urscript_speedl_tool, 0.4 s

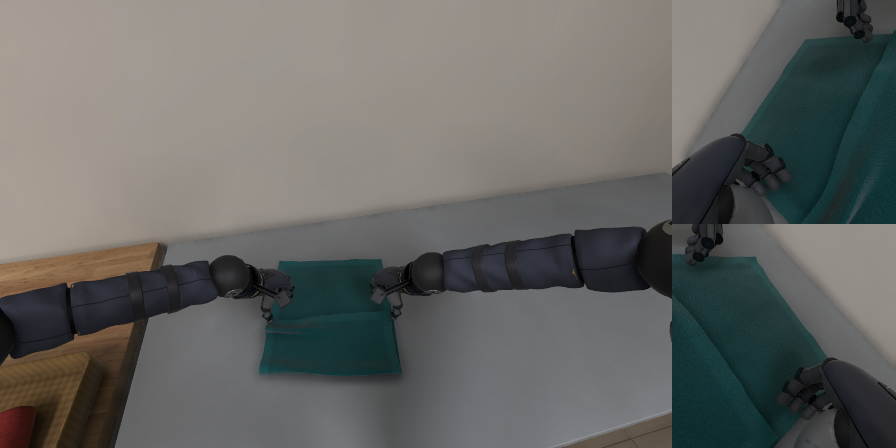R 119 622 443, 3 100 -6, -44 7 90, 48, tips 15 16 124, 21 79 125, 4 79 125, -13 79 122, -28 81 109. L -136 622 435, -3 100 -6, -43 -7 -90, 47, tips 15 -16 125, 21 -78 126, 4 -78 126, -13 -78 122, -28 -81 109. Base. Head 0 40. Camera 1466, 0 64 77, 100 0 0

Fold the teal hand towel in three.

speedl(in_tool([-0.002, 0.003, -0.011, 0.00, 0.00, 0.00]), a=5) # right
rq_move(125) # right
set_thumb([0.000, 0.000, 0.000]) # right
set_index([0.000, -0.003, 0.000]) # right
set_middle([0.000, -0.003, 0.000]) # right
set_ring([0.000, -0.004, 0.000]) # right
set_little([0.000, -0.003, 0.000]) # right
speedl(in_tool([-0.003, -0.004, -0.011, 0.00, 0.00, 0.00]), a=5) # left
rq_move(123) # left
set_thumb([0.000, 0.000, 0.000]) # left
set_index([0.000, 0.000, 0.000]) # left
set_middle([0.000, 0.000, 0.000]) # left
set_ring([0.000, 0.002, 0.000]) # left
set_little([0.000, 0.000, 0.000]) # left
set_base([0.000, 0.000, 0.000])
set_head([0.00, 0.00])
